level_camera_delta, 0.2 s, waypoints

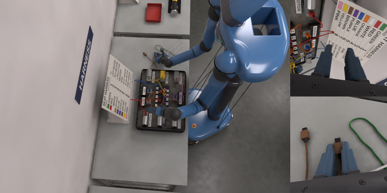R 14 1961 1257, -41 56 72, 86 -1 50, 17. L -24 1634 620, -61 68 40, -76 -65 -6, 28. Base. Camera 1986, -4 91 40, 100 4 0

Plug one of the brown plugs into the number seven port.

R500465490495502501483 L500500500 B500500500
